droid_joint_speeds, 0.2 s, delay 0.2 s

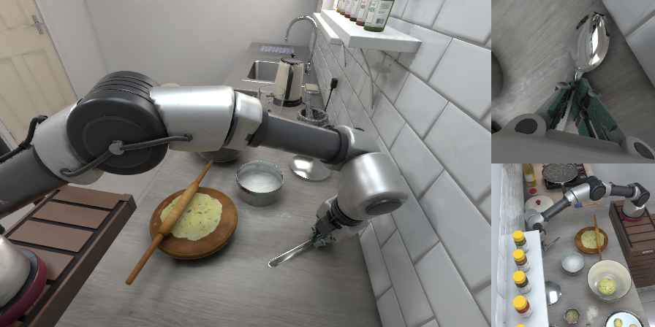R joints -19 55 54 16 71 -24, 958 163 26, -7 25 -97, 61 -76 -24, 9. Camera 798 -195 515, -9 77 -63, 99 16 5

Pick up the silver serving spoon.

[-0.01, -0.02, -0.05, -0.02, 0.09, 0.04, 1.00]
